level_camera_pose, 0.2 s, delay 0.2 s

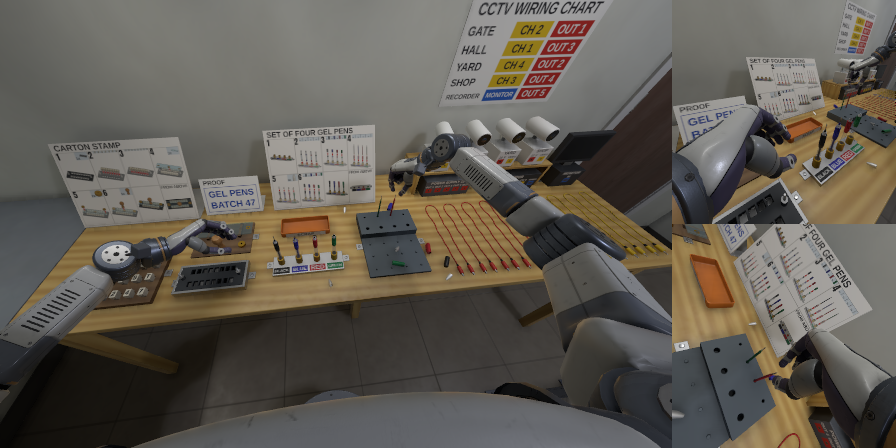R 208 496 589, 0 100 0, -70 0 71, 6, tips 15 31 125, 15 62 126, 6 44 74, -10 40 66, -22 39 59. L -297 500 371, 72 68 12, -14 30 -94, 24, tips 15 -27 124, 21 -66 126, 4 -66 126, -12 -67 122, -27 -69 109. Base. Head -7 49. Camera 655, 0 75 66, 100 0 0
R552624397500600500430500571006t500500500i500500500m500500500r500500500l500500500 L426625343572568512486530406024t500500500i500500500m500500500r500500500l500500500 B500500500 E500500

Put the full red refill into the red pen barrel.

R552633397501600502430499571006i500501500
